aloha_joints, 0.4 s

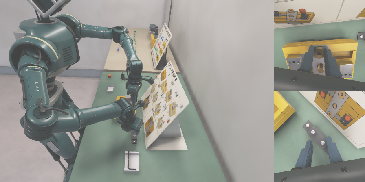R joints 58 66 -77 106 -96 55 -23, 454 -253 51, 21 37 -90, 86 -51 -1, 30. L joints 89 0 -104 75 -88 76 58, 455 -68 87, 1 1 -100, -30 -95 -1, 23. Torso joints 422. Base. Camera 435 -957 705, 3 85 -53, 100 -1 5
[1.556, -0.007, -1.820, 1.315, -1.539, 1.332, 1.016, 0.21, 1.017, 1.155, -1.337, 1.850, -1.673, 0.958, -0.406, 0.27, 0.422, 0.000, 0.000, 0.000]

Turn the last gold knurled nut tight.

[1.547, -0.008, -1.809, 1.308, -1.545, 1.347, 0.192, 0.00, 1.017, 1.155, -1.337, 1.851, -1.674, 0.959, -0.405, 0.27, 0.422, 0.000, 0.000, 0.000]
